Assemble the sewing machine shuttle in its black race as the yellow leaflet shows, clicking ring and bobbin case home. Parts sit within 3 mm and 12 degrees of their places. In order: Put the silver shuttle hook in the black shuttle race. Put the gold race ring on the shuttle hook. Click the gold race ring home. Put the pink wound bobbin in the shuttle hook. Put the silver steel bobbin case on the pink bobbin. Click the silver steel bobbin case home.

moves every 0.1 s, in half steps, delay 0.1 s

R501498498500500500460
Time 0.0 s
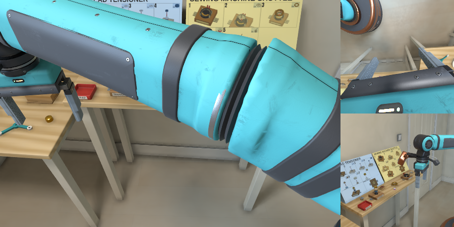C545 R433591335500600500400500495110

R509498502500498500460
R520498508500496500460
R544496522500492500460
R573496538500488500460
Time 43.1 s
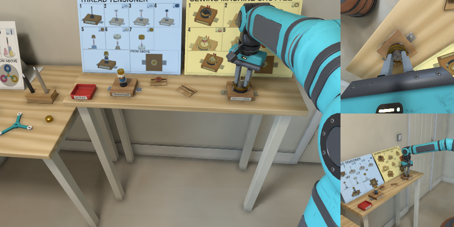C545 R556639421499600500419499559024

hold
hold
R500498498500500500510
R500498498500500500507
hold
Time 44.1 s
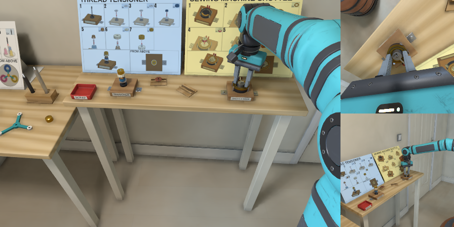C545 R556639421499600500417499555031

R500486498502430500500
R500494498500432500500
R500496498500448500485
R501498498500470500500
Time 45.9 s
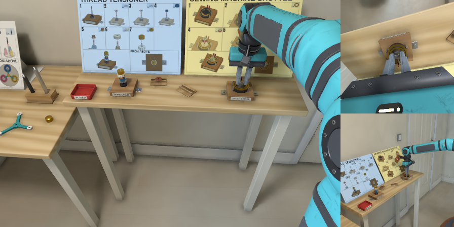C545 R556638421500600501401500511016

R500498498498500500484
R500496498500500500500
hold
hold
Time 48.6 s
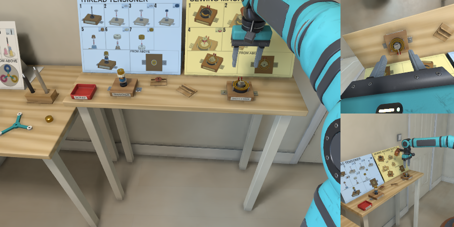C545 R556620421500600500401500511060

hold
hold
hold
hold
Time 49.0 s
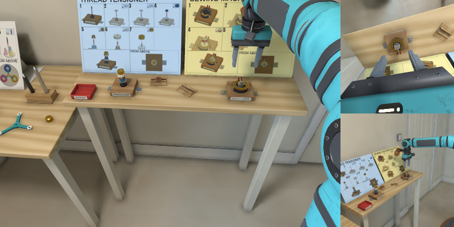C545 R556620421500600500401500511060

done
